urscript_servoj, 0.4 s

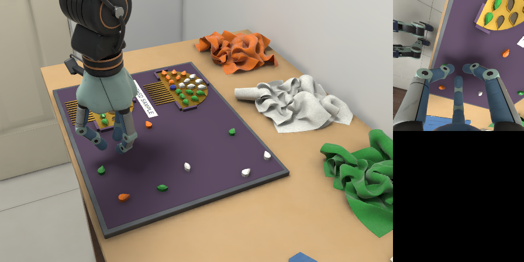R joints -21 26 114 -5 32 31, 398 160 860, 0 1 -100, 99 -12 0, 20, tips 0 -18 146, 15 9 147, -15 9 147. Torso joints 251. Base. Camera 278 -388 1335, 36 69 -63, 90 -43 3
servoj([-0.3582, 0.4464, 1.9862, -0.0910, 0.5581, 0.5489])
rq_move(219)
set_thumb([0.000, -0.018, 0.146])
set_index([0.015, 0.009, 0.147])
set_middle([-0.015, 0.009, 0.147])
set_torso([0.251])
set_base([0.000, 0.000, 0.0000])

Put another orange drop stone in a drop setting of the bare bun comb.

servoj([-0.1990, 0.3859, 2.1060, -0.0654, 0.4971, 0.1083])
set_thumb([0.000, -0.018, 0.147])
set_middle([-0.016, 0.009, 0.147])
